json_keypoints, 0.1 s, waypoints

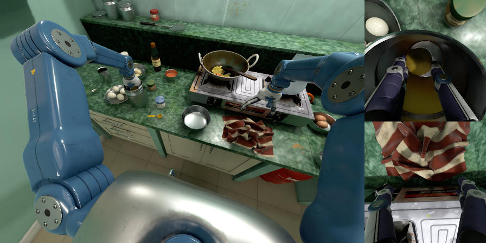R 659 -225 941, 0 0 -100, 0 100 0, 126, tips 0 -75 146, 12 74 147, -12 74 147. L 610 487 895, 13 10 -99, 35 -94 -5, 48, tips 0 20 156, 12 -48 156, -12 -44 157. Camera 145 22 1465, 51 18 -84, 32 -95 -1
{"right": {"points": [659.6, -225.3, 1061.4, 659.2, -298.4, 941.4, 659.2, -152.3, 941.4], "thumb": [0.0, -74.9, 145.6], "index": [11.5, 73.6, 146.7], "middle": [-11.5, 73.6, 146.7]}, "left": {"points": [593.9, 474.8, 1013.8, 621.4, 454.5, 893.7, 597.7, 518.6, 897.0], "thumb": [0.0, 19.7, 156.2], "index": [11.5, -47.7, 156.5], "middle": [-11.5, -43.8, 157.1]}}

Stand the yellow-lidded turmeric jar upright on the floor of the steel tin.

{"right": {"points": [660.5, -224.5, 1061.5, 660.2, -297.6, 941.5, 660.2, -151.5, 941.5]}, "left": {"points": [595.8, 475.6, 1013.9, 622.8, 453.8, 893.6, 597.8, 520.7, 897.2], "thumb": [0.0, 26.7, 157.2], "index": [11.5, -46.7, 156.5], "middle": [-11.5, -43.1, 157.5]}}
